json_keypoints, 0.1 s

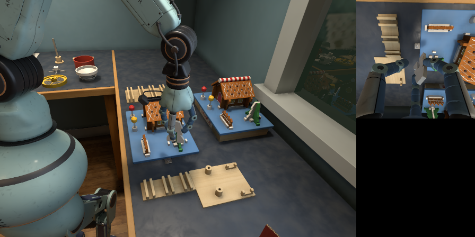R -4 -437 135, -1 -1 -100, 99 -12 -1, 37, tips 0 -26 147, 24 13 147, -24 13 147. Base. Camera -493 -479 532, 81 6 -58, 11 -99 5
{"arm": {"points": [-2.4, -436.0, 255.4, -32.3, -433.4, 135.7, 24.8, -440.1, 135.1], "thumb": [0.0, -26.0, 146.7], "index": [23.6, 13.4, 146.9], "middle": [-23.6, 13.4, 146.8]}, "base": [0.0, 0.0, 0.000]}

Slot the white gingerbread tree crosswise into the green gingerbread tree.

{"arm": {"points": [24.1, -440.1, 265.8, 2.5, -444.8, 145.9, 44.5, -437.0, 145.7], "thumb": [0.0, -26.5, 146.4], "index": [19.8, 12.7, 146.0], "middle": [-20.4, 12.8, 145.9]}}
